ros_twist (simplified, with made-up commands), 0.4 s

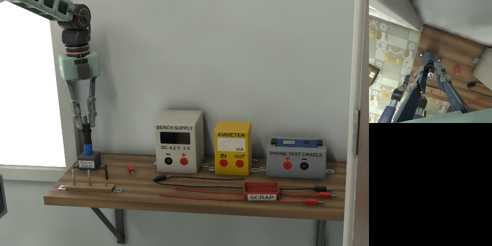R 673 18 139, 1 -1 -100, 62 -78 2, 20. Base. Camera -754 -712 664, 90 28 -33, 29 -96 -4

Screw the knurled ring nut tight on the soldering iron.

twist: {linear: {x: -0.002, y: 0.001, z: 0.000}, angular: {x: -0.01, y: 0.00, z: 0.00}}
gripper: {position: 0.031}
cmd_vel: {linear: {x: 0.000, y: 0.000}, angular: {z: 0.000}}
